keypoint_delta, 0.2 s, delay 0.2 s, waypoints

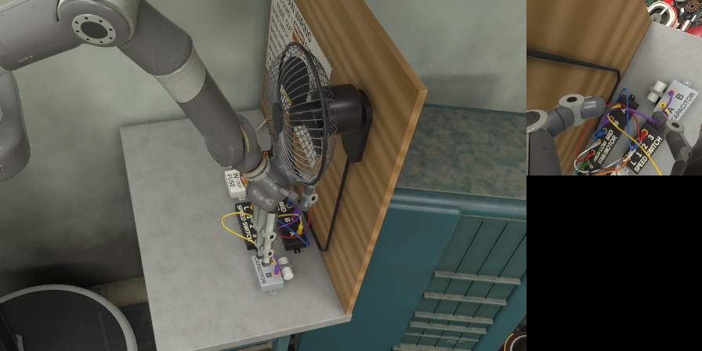R 152 1018 840, 58 82 3, -65 48 -59, 121, tips 0 -23 157, 30 125 157, 0 121 160, -30 67 178. Base. Camera 1211, 5 73 68, 100 -7 0

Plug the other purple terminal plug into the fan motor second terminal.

R520520450510493469490507531t500499500i500501500m500499500r500501500 B500500500
